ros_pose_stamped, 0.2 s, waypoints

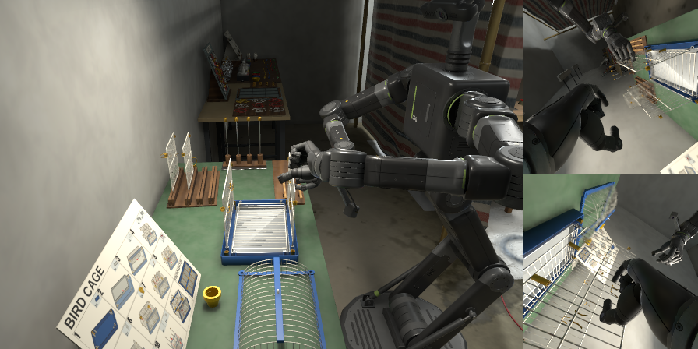R 484 66 194, 98 -2 -18, 2 100 0, 23, tips 16 20 107, 17 72 108, 6 45 62, -10 43 56, -22 42 51. L 518 304 345, 85 -39 -36, 42 91 0, 28, tips 16 -17 106, 16 -77 108, 6 -44 74, -10 -40 66, -21 -39 59. Base. Camera 567 1143 752, 1 -90 -44, -100 1 -2
right_pose: {position: {x: 0.4841, y: 0.0662, z: 0.1936}, orientation: {x: 0.007, y: 0.768, z: -0.007, w: 0.641}}
right_gripper: {position: 0.0234}
right_thumb: {thumb_x: 0.0162, thumb_y: 0.0203, thumb_z: 0.1067}
right_index: {index_x: 0.0165, index_y: 0.0724, index_z: 0.1077}
right_middle: {middle_x: 0.0062, middle_y: 0.0449, middle_z: 0.0624}
right_ring: {ring_x: -0.0099, ring_y: 0.0430, ring_z: 0.0556}
right_little: {little_x: -0.0221, little_y: 0.0420, little_z: 0.0507}
left_pose: {position: {x: 0.5185, y: 0.3045, z: 0.3453}, orientation: {x: 0.177, y: 0.805, z: -0.120, w: 0.553}}
left_gripper: {position: 0.0279}
left_thumb: {thumb_x: 0.0165, thumb_y: -0.0173, thumb_z: 0.1064}
left_index: {index_x: 0.0160, index_y: -0.0766, index_z: 0.1079}
left_middle: {middle_x: 0.0060, middle_y: -0.0436, middle_z: 0.0742}
left_ring: {ring_x: -0.0097, ring_y: -0.0403, ring_z: 0.0660}
left_little: {little_x: -0.0213, little_y: -0.0391, little_z: 0.0595}
base: {forward: 0.0000, left: 0.0000, turn_left: 0.000}

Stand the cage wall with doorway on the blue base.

right_pose: {position: {x: 0.4839, y: 0.0662, z: 0.1788}, orientation: {x: 0.007, y: 0.768, z: -0.007, w: 0.641}}
right_gripper: {position: 0.0081}
right_thumb: {thumb_x: 0.0163, thumb_y: 0.0272, thumb_z: 0.1045}
right_index: {index_x: 0.0176, index_y: 0.0647, index_z: 0.1050}
right_ring: {ring_x: -0.0100, ring_y: 0.0432, ring_z: 0.0555}
right_little: {little_x: -0.0215, little_y: 0.0421, little_z: 0.0513}
left_pose: {position: {x: 0.5183, y: 0.3044, z: 0.3453}, orientation: {x: 0.177, y: 0.805, z: -0.120, w: 0.553}}
left_gripper: {position: 0.0284}
left_thumb: {thumb_x: 0.0164, thumb_y: -0.0169, thumb_z: 0.1061}
left_index: {index_x: 0.0161, index_y: -0.0759, index_z: 0.1080}
left_middle: {middle_x: 0.0061, middle_y: -0.0437, middle_z: 0.0737}
left_ring: {ring_x: -0.0098, ring_y: -0.0409, ring_z: 0.0651}
left_little: {little_x: -0.0215, little_y: -0.0396, little_z: 0.0591}
base: {forward: 0.0001, left: 0.0000, turn_left: 0.000}
